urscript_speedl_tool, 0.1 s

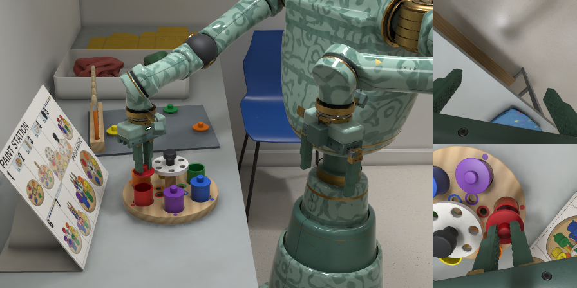R -164 715 1307, 0 100 1, -70 1 -71, 16. L 216 571 1013, -1 100 0, 54 0 -84, 110. Base. Camera 843, 1 45 89, 100 -1 0

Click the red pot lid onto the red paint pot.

speedl(in_tool([0.000, 0.001, 0.010, 0.00, 0.00, 0.00]), a=5) # right
rq_move(236) # right
speedl(in_tool([0.000, 0.000, 0.000, 0.00, 0.00, 0.00]), a=5) # left
rq_move(0) # left
set_base([0.000, 0.000, 0.00])
